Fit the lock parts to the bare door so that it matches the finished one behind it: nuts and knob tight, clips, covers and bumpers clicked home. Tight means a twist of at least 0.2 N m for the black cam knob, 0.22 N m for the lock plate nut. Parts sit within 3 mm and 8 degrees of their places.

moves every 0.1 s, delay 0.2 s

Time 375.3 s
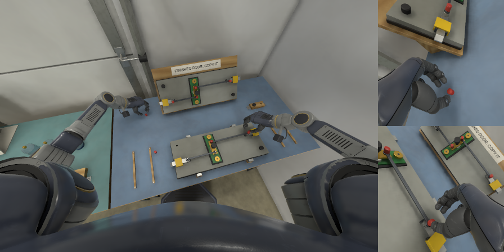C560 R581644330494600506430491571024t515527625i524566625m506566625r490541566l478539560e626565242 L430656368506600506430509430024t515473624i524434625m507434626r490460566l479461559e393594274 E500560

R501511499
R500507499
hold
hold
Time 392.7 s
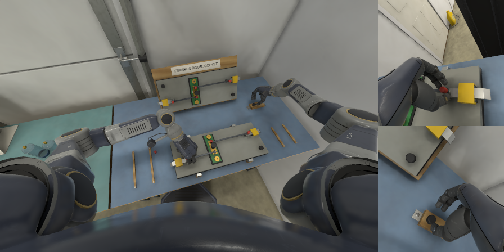C560 R607652386500600500474500597034t515522624i524571625m507571626r490540566l479540559e608571290 L497649293506600493430509571014t515468625i524439626m506438625r490460566l478461560e407596290 E500560

Lt500495500i500506500m500505500
Lt500499500i500506500m500501500
Li500506499m500500499
Lt500494498i499502499m500504498
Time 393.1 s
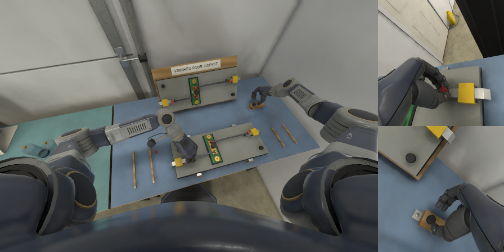C560 R607652386500600500474500597034t515522624i524571625m507571626r490540566l479540559e608571290 L497648293506600493430509571007t515465625i524445626m507441626r490460566l478461560e407596290 E500560

Lt501489496i499502498m499506497r500500498l501499498
Lt501488497m499507498r500500497
Li499503499l501499497
Lt501491498i499504499m500506498r500500497l501500497
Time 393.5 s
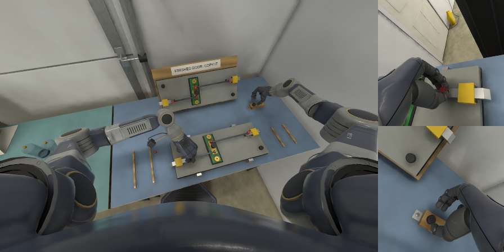C560 R607652386500600500474500597034t515522624i524571625m507571626r490540566l479540559e608571290 L497649293506600494430509571005t515463624i524445625m506442625r490460564l479461558e407596290 E500560

Lt501491497r500500497
Ll500500498
Lr500500497l500500498
hold
Lr500499497l500499498
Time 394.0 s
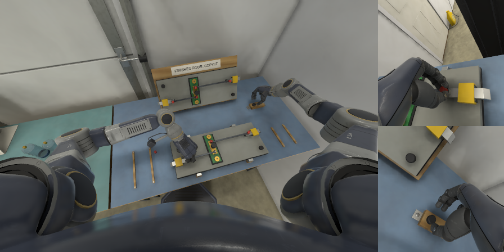C560 R607652386500600500474500597034t515522624i524571625m507571626r490540566l479540559e608571290 L497649293506600493430509571005t515463624i524446625m506442626r490460560l479460554e407596290 E500560

L499498499
L499497499
L499496499r500499498l500499498
hold
L500497499t500489497m500507497
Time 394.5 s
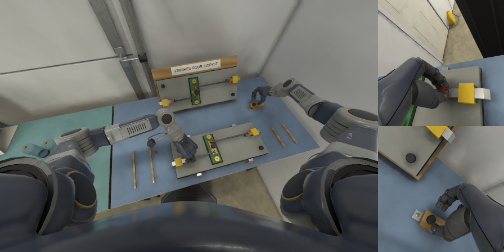C560 R607652386500600500474500597034t515522624i524571625m507571626r490540566l479540559e608571290 L497648293506600493430509571005t515463625i524446625m506442626r490459558l478459553e407596290 E500560

Lt500488496i499505498r499499499e500496504
Lt501487495i498506497m500508496r499498499
hold
L500499499t500493498i499502499m500504498r501500500
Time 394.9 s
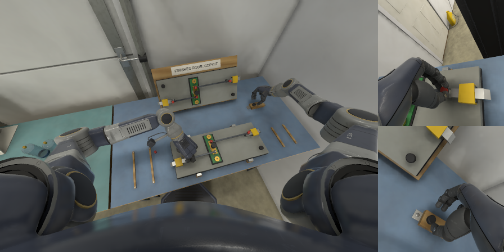C560 R607652386500600500474500597034t515522624i524571625m507571626r490540566l479540559e608571290 L497648293506600494430509571005t515463625i524446625m507442626r490458556l478458551e407595291 E500560

L500501499t500500501i500500501m499500500
L499502499t500502500i501498500m500498500r500501500
Lt500502500i500497500m500497500
L499499499t500503500i500496500m500496500
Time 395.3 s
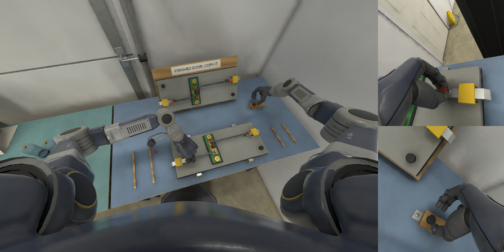C560 R607652386500600500474500597034t515522624i524571625m507571626r490540566l479540559e609571290 L497648293506600493430509571007t515465625i524445626m506441626r491458556l478458551e407595291 E500560

L499497499t500507500i501490500m500492500r500501502l500501501
L499492499i500492500m500494500r500502506l501503503
L499487499m500497500r500500505l501502505
L499488499m500501499r500501504
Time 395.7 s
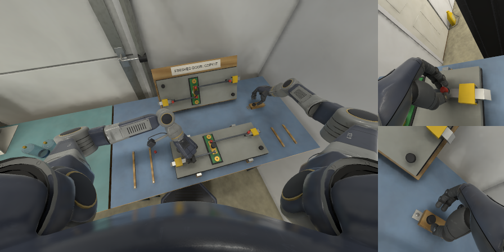C560 R607652386500600500474500597034t515522624i524571625m507571626r490540566l479540559e608571290 L497647293506600493430509571018t515469625i524438625m507435626r490459557l478459552e407595291 E500560

L499494499r500500502l500500502
L499498499r500500502l500500502
Lr500500502
Lt500499500r500500502
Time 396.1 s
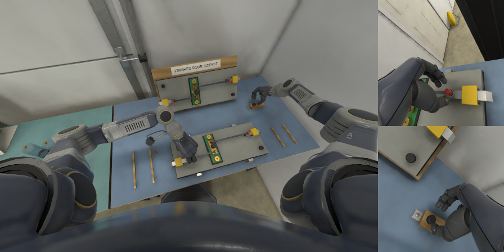C560 R607652386500600500474500597034t515522624i524571625m507571626r490540566l479540559e608571290 L497644293506600493430509571023t515472625i524435625m507435625r490460562l478461556e406594292 E500560

Lr500500502l500500502
Re498510497 Lr500500502
Re497515495 Lr500500502
R499499498e496516496 Ll501500501
Re496514497
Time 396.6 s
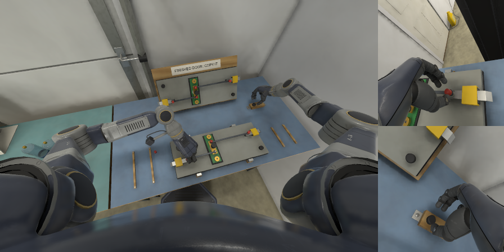C560 R607652386500600500474500597034t515522624i524571625m507571626r490540566l479540559e608574289 L497643293506600493430509571022t515471625i524435625m507435625r490460565l478461559e406594292 E500560

Re495514498
hold
hold
hold
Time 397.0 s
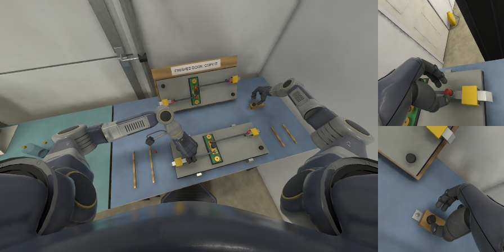C560 R607652386500600500474500597034t515522624i524571625m507571626r490540566l479540559e607580287 L497643293506600493430509571022t515471625i524435625m507435625r490460566l479461559e406594292 E500560

R500501498
R501504498
R501507498
R500509499
R499510499
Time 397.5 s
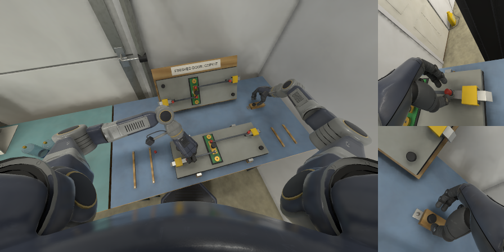C560 R607654386500600500474500597034t515522624i524571625m507571626r490540566l479540559e606581288 L497643293506600493430509571022t515471625i524435625m507435625r490460566l479461559e406594292 E500560

R498510498
R499508498
R499504499
R499501499
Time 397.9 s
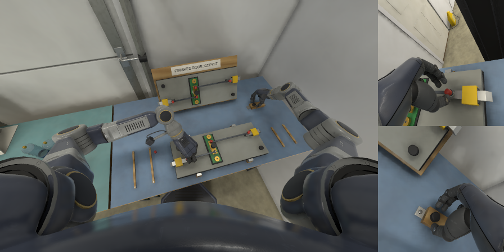C560 R608659386500600500474500597034t515522624i524571625m507571626r490540566l479540559e604583289 L497643293506600493430509571022t515471625i524435625m507435625r490460566l479461559e406594292 E500560

hold
hold
Rt500505500i500496500m500495500
Ri500495500m500494500
Rt500505500m500494500
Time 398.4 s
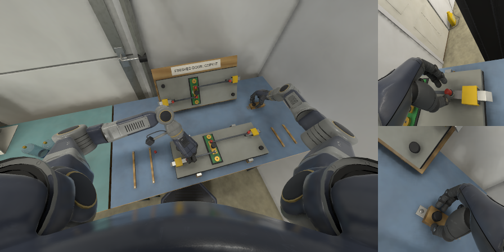C560 R608660386500600500474500597034t515522624i524571625m507571626r490540566l479540559e603584289 L497643293506600493430509571022t515471625i524435625m507435625r490460566l479461559e406594292 E500560

Rt500504500i500495500m500494499
Rt500504500i500495500m500494499
Rt500504500i500495500m500494500
Rt500504500i500495500m500495500
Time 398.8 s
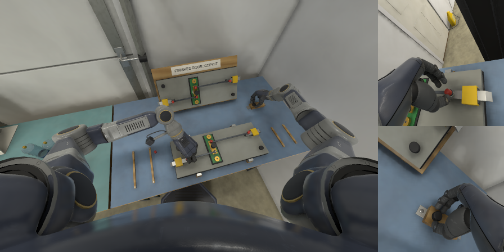C560 R608660386500600500474500597021t515528624i524565625m507563625r490540566l479540559e603584289 L497643293506600493430509571022t515471625i524435625m507435625r490460566l479461559e406594292 E500560

Rt500499500i500495500m500501500
Rt500503499i499499500m500498499
Rt500508498i499498499m499496498r500500499l500500499
Rt501510498r500500497l500500497
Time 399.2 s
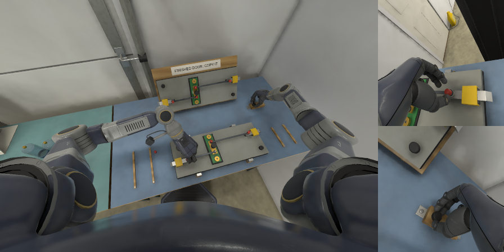C560 R608660386500600500474500597017t515528625i524560626m507561626r490540566l479540559e603584289 L497643293506600493430509571022t515471625i524435625m507435625r490460566l479461559e406594292 E500560

hold
Ri499497499m500496499r500500497
Rt500507498r500500497l501501498
Rl501501498
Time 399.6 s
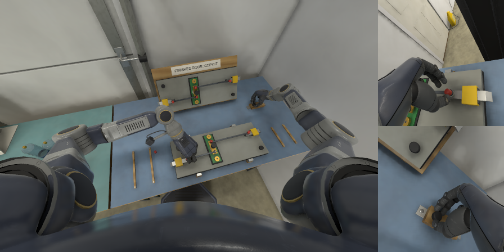C560 R608660386500600500474500597015t516531624i524561626m506560625r490540563l479540557e603584289 L497643293506600493430509571022t515471625i524435625m507435625r490460566l479461559e406594292 E500560

Ri500496499r500500497l500501498 L498499500
R499496499 L493496504500497500500
R499493499r500501498l500500498 L487493510501494501500
R499488498 L481494516501491501500
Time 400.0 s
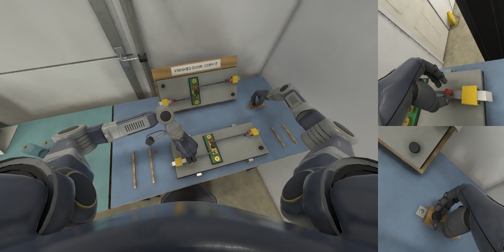C560 R608660386500600500474500597015t516530624i524561626m506560626r490540560l479541555e604583289 L497643294506600493430509571022t515471625i524435625m507435625r490460566l479461559e405594291 E500560

R498483498 L475496521500488502500
R496477497t499507498r500501499l500501499 L467498527500485502500e479492484
R492475495501501500500 L460499534501482502500e477490480
R482479488 L455499538501479503500e479492479
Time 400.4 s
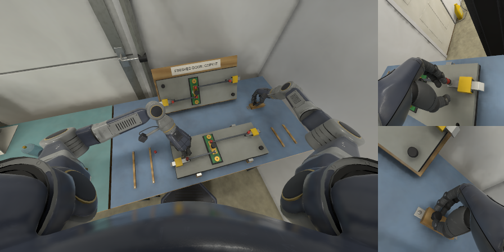C560 R607654386500600500474500597015t516530624i524561626m506560626r490541559l479541553e607580287 L488641302505600495419507559022t515471625i524435625m507435625r490460566l479461559e397591285 E500560

R469484481500500500500 L454499539501478503500e483494480
R458490475 L455500538501479503500e486494484
R451495471t500509498i499496499m500495498r499501499l500500499 L458500536502480502500e490494488
R446498468t501510498m500494498 L465500530502483502500
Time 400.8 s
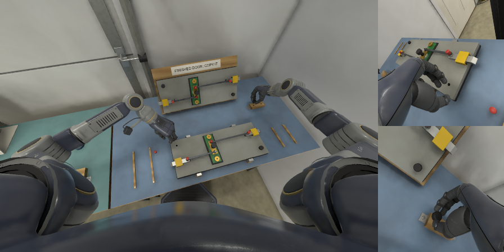C560 R597646380501600501475500597015t515530624i524561625m506560626r490542558l478542552e615575279 L468641320502600497405503530022t515471625i524435625m507435625r490460566l479461559e389588276 E500560

R445499468i499495498r500501498 L472499524501487502500
R446500468r500501499 L478500519501490501500
R447500468t500510497 L482500515501491501500
R447499468 L490500508501495501500
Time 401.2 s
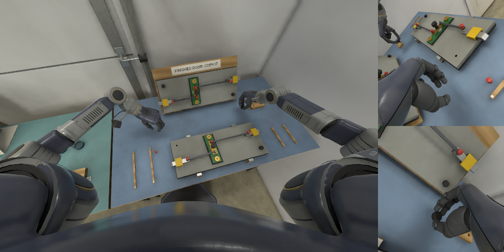C560 R574645367501600501475500597015t515530625i524560625m506560626r490543557l478542551e618574274 L454641333500600499400501507022t515471625i524435625m507435625r490460566l479461559e387587273 E500560

R447499468500500501500
R447500468e488520505 L500499499
R447500468
R447500468
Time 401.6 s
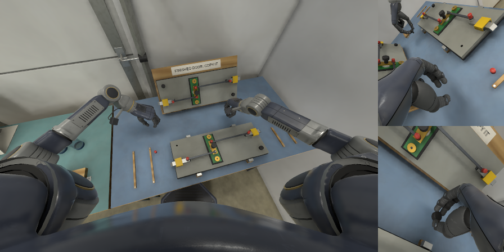C560 R551645353500600501475499597015t515531624i524560625m506560626r490543556l478542551e614583273 L450641336500600500400500500022t515471625i524435625m507435625r490460566l479461559e387587273 E500560

R447500468e477523515
R447500468e473521518
R447500468e468522519
R447499468e463523519
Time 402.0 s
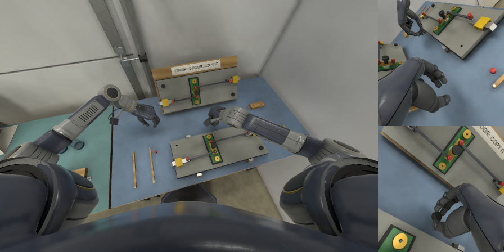C560 R527645339500600501475499597015t515531624i524560625m506560626r490543556l478542551e604594279 L450641336500600500400500501022t515471625i524435625m507435625r490460566l479461559e387587273 E500560

R447499468e459522519
R448500469e456520518
R451501470e455517515
R459502474e460513510
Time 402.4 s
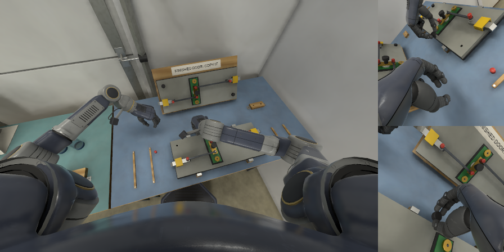C560 R504645325500600501475499597015t515531624i524560625m506560626r490543556l478542551e586603288 L450641336500600500400500501022t515471625i524435625m507435625r490460566l479461559e387587273 E500560

R467503479500500501500e467509507
R476507485
R485510489
R493506494
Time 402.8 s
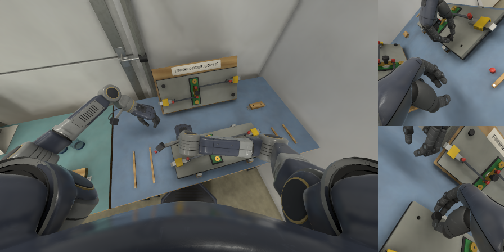C560 R487647315499600500475500597015t515531624i524560625m506560626r490543556l478542551e571608291 L450641336500600500400500501022t515471625i524435625m507435625r490460566l479461559e388587273 E500560

hold
R501500499
hold
hold
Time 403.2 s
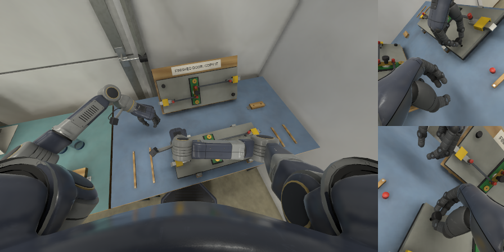C560 R484649313499600500475500597015t515530624i524560625m506560626r490543556l478542551e569609290 L450641336500600500400500501022t515471625i524435625m507435625r490460566l479461559e387587273 E500560

hold
R502500500 L502499499
R503500500
L502499499
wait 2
